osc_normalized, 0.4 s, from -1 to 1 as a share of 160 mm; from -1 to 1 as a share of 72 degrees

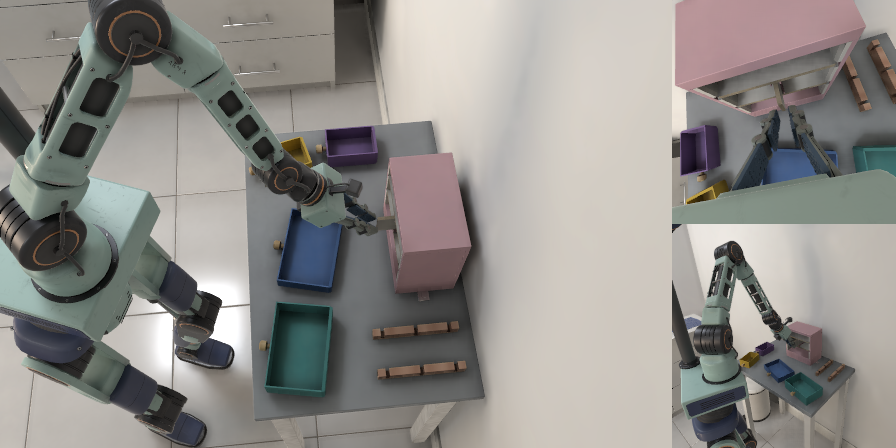R 478 279 928, 53 21 -82, 36 -93 0, 18. Base. Camera 591 -283 2073, -13 42 -90, 96 28 -1

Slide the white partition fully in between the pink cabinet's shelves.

[-0.028, -0.011, -0.045, 0.035, -0.079, 0.002, 1.00, 0.000, 0.000, 0.000]
